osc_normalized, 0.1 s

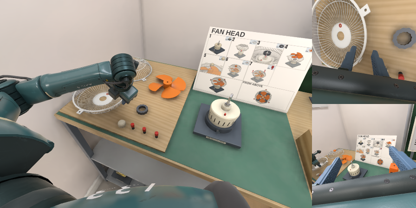R 336 -330 1255, 86 50 -7, 50 -86 8, 110. L 445 332 952, 26 40 -88, -17 -88 -45, 36. Base. Head 23 45. Camera 105 32 1342, 66 28 -70, 39 -92 0

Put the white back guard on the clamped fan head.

[0.000, 0.000, 0.000, 0.000, 0.000, 0.000, -1.00, 0.008, 0.022, -0.050, 0.000, 0.000, 0.000, 0.35, 0.000, 0.000, 0.000, 0.000, 0.000]
